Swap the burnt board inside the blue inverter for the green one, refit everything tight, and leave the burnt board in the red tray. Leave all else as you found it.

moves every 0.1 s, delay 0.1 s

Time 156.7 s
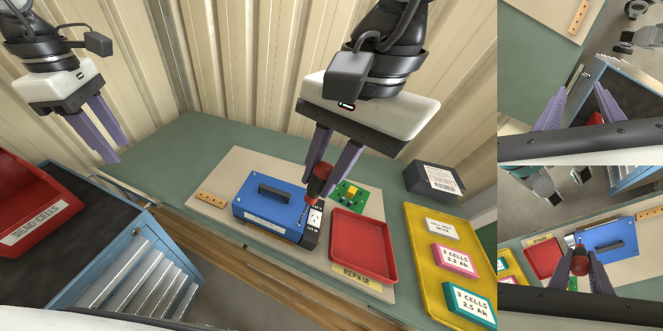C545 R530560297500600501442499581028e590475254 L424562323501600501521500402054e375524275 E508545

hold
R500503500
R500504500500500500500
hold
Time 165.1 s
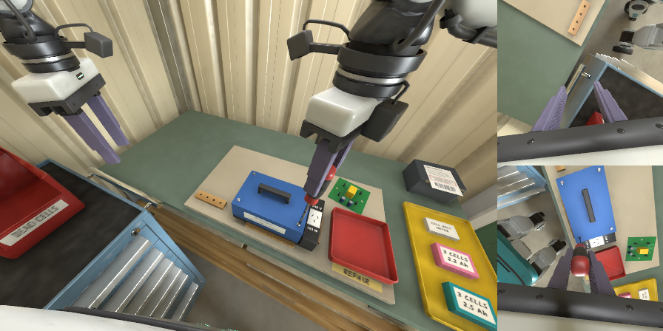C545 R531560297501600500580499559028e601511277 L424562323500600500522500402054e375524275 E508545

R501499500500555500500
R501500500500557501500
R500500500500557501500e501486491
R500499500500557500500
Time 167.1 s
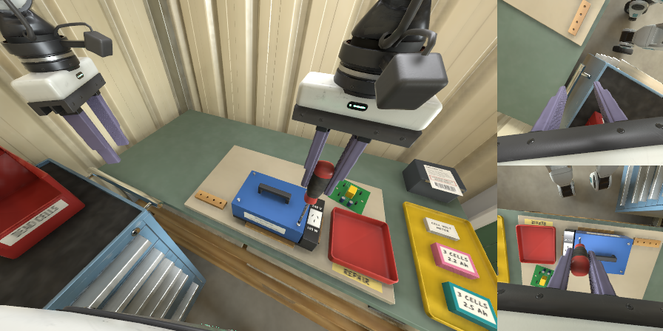C545 R530559297499600500416500555028e592477256 L424562323500600500521500402054e375524275 E508545

R500504501501533500500
R500509501500507500500
R500507500500477500500
R500504499500453500500
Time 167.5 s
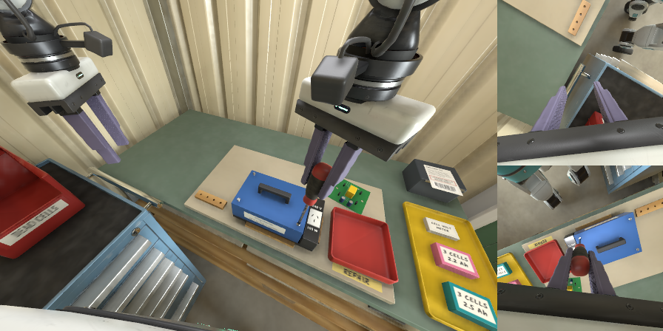C545 R530561297500600500439500579028e589475255 L424562323500600501522500402054e375524275 E508545

R501503500500443500500
R501503500499441501500
R501503500499441501500
R501503500499441500500e511518512
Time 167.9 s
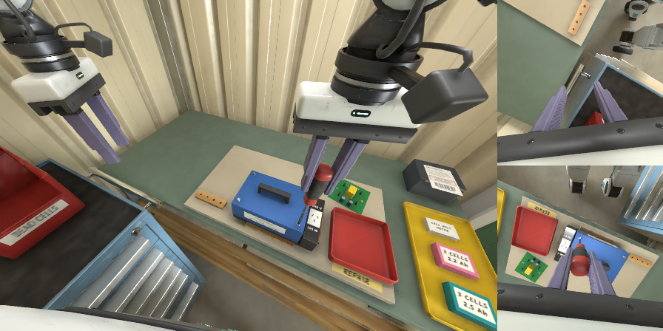C545 R530561297500600500400500506028e595483261 L424562323501600501521500402054e375524275 E508545

R501503500499441500500
R501503500499441500500
R502503500499441500500e508518510
R502503500499441500500
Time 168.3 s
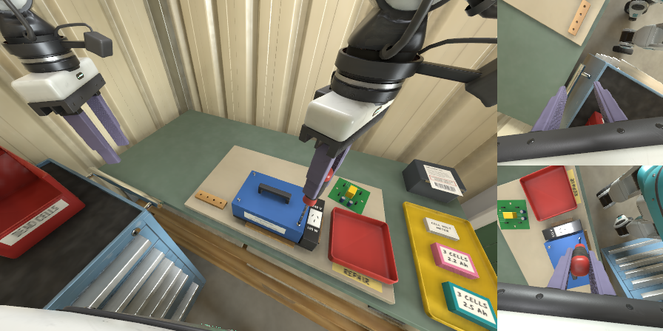C545 R531561297500600500432500427028e599490266 L424562323501600501521500402054e375524275 E508545

R501503500499441500500
R501503501499441500500e503512508
R501503501499441500500
R501503500500440500500e502513507
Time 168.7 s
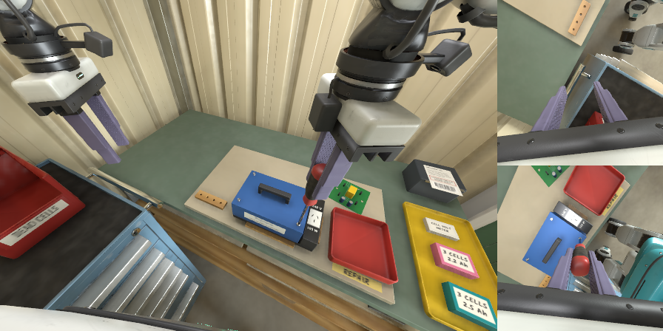C545 R531561297500600500514500401028e601497270 L424562323501600501521500402054e375524275 E508545

R501503500500440500500
R501503501499441500500
R500503501499441499500e500515509
R500503500500441499500
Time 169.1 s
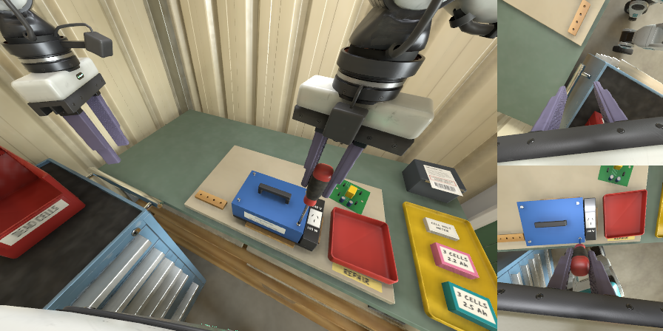C545 R531561297500600500586500449028e601503273 L424562323501600501522500402054e375524275 E508545

R500503500500441500500e500514507
R501503501499441500500
R501503501499441500500
R500503500500445499500e499512506
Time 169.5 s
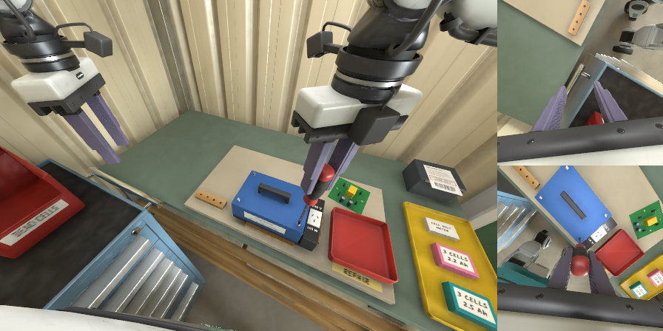C545 R530561298500600500594500535028e601508276 L424562323501600501522500402054e375524275 E508545

R500498500500469499500
R501494500500498500500
R501494500500527500500
R501497500501548500500e501487494
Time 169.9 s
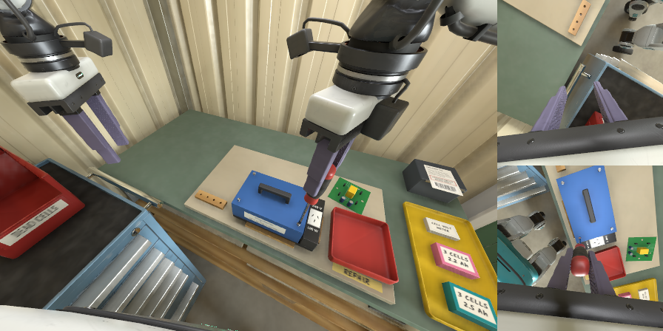C545 R531559297500600500580500560028e600510277 L424562323501600500522500402054e375524275 E508545

R500499500500555500500
R500500500500557501500e501486492
R501500500500557500500
R500499499500557500500
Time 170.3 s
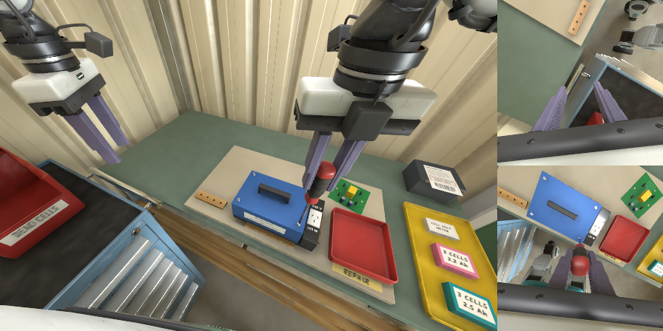C545 R531559297500600500598500479028e601505275 L424562323500600500521500402054e375524275 E508545

R500499499500557501500e500485491
R500500500500557501500
R500500500500557500500
R500500499500557500500e497484490
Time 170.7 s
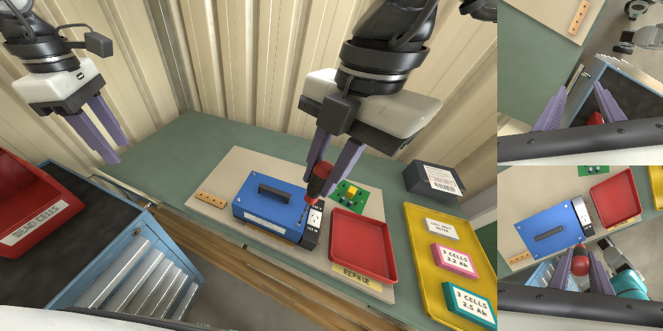C545 R531559297500600499547500412028e601499271 L424562323501600501521500402054e375524275 E508545

R500499500501557500500e498487491
R500499499501557500500
R500500499500557500500
R499500500500557500500
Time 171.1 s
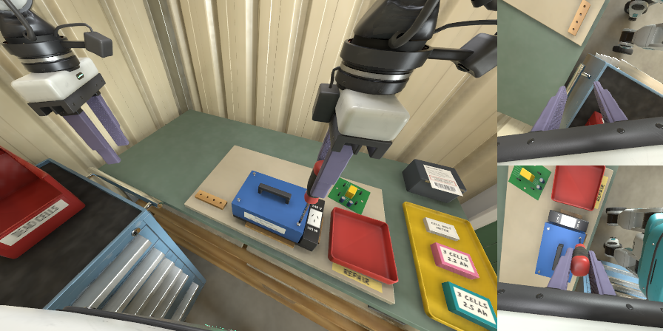C545 R531559297500600500462500407028e600493267 L424562323500600500522500402054e375524275 E508545

R499499500500558500500e494483489
R499499500500558500500
R500500500501557500500e492482487
R500500500501557500500
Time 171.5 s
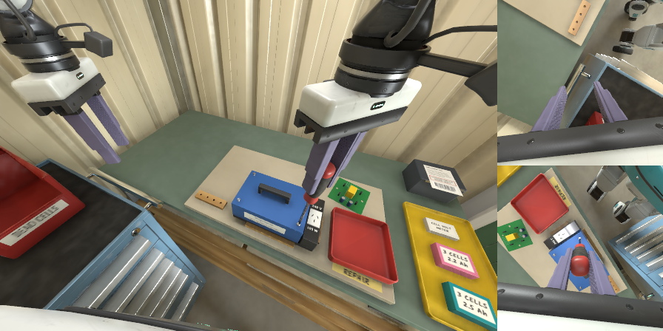C545 R531559297500600500404500471028e597487263 L424562323500600501522500402054e375524275 E508545

R500499500500557500500
R499500500500557500500e487482487
R499500500500557500500
R500500500500553500500
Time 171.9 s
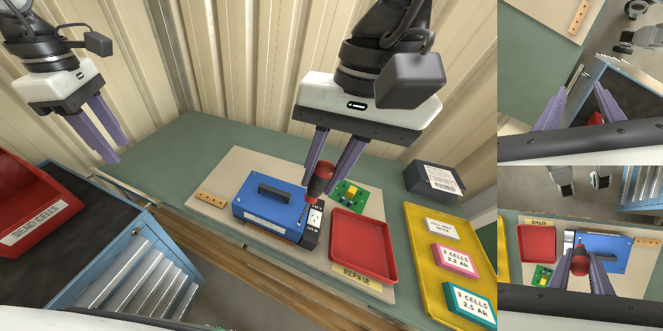C545 R530559297500600500417500555028e593479257 L424562323500600500521500402054e375524275 E508545

R500504500500532500500
R500509500500511500500
R500507500
hold
